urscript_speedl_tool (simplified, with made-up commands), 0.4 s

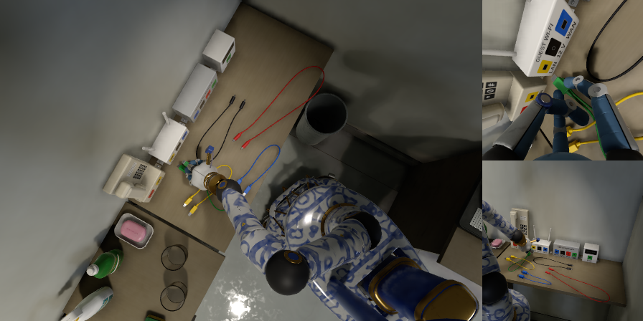R -180 1296 124, -55 75 36, 64 66 -40, 20, tips 0 28 102, 14 3 147, -12 -1 145. Base. Camera 1360, -1 99 11, 100 1 0

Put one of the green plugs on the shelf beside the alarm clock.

speedl(in_tool([0.220, -0.001, -0.061, -0.02, 0.05, -0.08]), a=5)
rq_move(245)
set_thumb([0.000, 0.000, 0.000])
set_index([0.000, 0.000, 0.000])
set_middle([0.000, 0.000, 0.000])
set_base([0.000, 0.000, 0.000])
